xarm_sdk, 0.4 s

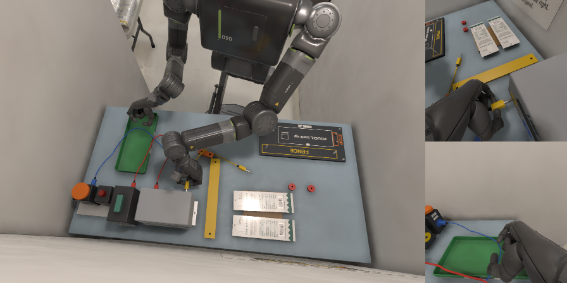R 363 -302 107, 60 -3 -80, -5 -100 0, 13, tips 17 27 107, 17 67 108, 7 43 74, -10 40 66, -22 40 59. L 517 -47 44, 43 -26 -87, 26 -88 39, 3, tips 18 -34 106, 18 -58 108, 6 -45 62, -10 -43 56, -22 -42 51. Base. Camera 682 132 971, -37 -14 -92, -34 94 -1
right.set_servo_cartesian([363.2, -301.8, 106.5, 179.8, -36.9, -2.6])
right.set_gripper_position(113)
right.move_thumb(17.4, 27.4, 106.6)
right.move_index(17.2, 66.9, 107.9)
right.move_middle(6.6, 43.4, 74.2)
right.move_ring(-9.8, 40.3, 66.0)
right.move_little(-21.5, 39.5, 59.2)
left.set_servo_cartesian([516.7, -47.3, 44.0, 155.7, -18.1, 24.7])
left.set_gripper_position(25)
left.move_thumb(18.0, -33.8, 105.8)
left.move_index(18.4, -58.2, 107.7)
left.move_middle(6.2, -45.1, 62.2)
left.move_ring(-9.9, -42.9, 55.7)
left.move_little(-22.0, -42.3, 50.8)
base.move(0.0, 0.0, 0.0)

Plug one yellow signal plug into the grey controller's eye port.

right.set_servo_cartesian([363.3, -301.6, 106.5, 179.7, -36.9, -2.6])
right.set_gripper_position(117)
right.move_thumb(16.9, 27.7, 106.2)
right.move_index(17.2, 66.9, 108.2)
right.move_middle(6.6, 43.4, 73.7)
right.move_ring(-9.8, 40.3, 65.8)
right.move_little(-21.0, 39.7, 58.7)
left.set_servo_cartesian([518.2, -46.4, 44.1, 155.7, -18.0, 24.9])
left.set_gripper_position(0)
left.move_thumb(18.5, -44.3, 100.8)
left.move_index(20.9, -45.2, 99.7)
left.move_middle(6.3, -44.3, 62.7)
left.move_ring(-10.1, -42.7, 55.6)
left.move_little(-21.7, -42.3, 50.7)
base.move(0.1, 0.1, 0.0)
